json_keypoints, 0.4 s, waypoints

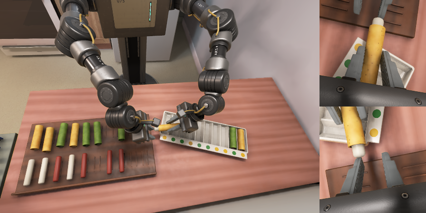R 712 -16 82, 3 50 -87, 100 -6 0, 31. L 699 68 91, -4 -58 -82, -100 7 0, 27. Base. Camera 932 -93 725, -46 19 -87, 21 97 10
{"right": {"points": [708.7, -75.4, 185.8, 686.6, -14.2, 81.9, 737.2, -17.1, 81.7]}, "left": {"points": [703.2, 137.3, 189.0, 675.3, 69.9, 90.9, 722.1, 66.6, 91.0]}, "base": [0.0, 0.0, 0.000]}

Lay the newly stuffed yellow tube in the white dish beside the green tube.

{"right": {"points": [707.8, -61.2, 186.6, 686.9, 0.6, 82.7, 737.5, -2.8, 82.9]}, "left": {"points": [703.9, 144.6, 189.1, 677.7, 76.9, 91.1, 721.5, 74.1, 91.2]}}
